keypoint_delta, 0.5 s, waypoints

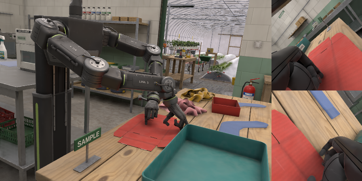R 196 375 908, -20 98 4, 96 20 -19, 31, tips 13 10 91, 13 70 91, 5 37 63, -8 34 56, -18 33 50. L 80 384 972, -9 91 -41, 18 42 89, 0, tips 18 -37 68, 15 -40 104, 5 -36 62, -8 -34 56, -19 -32 50. Base. Camera 394, 2 23 97, 100 -8 0

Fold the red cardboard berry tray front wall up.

R479477511503500482491498499t500500499i502485496m500500500r500500500l500500500 L501508499501500503501501503t501500500i500503499m500500500r500500501l500500500 B500500500
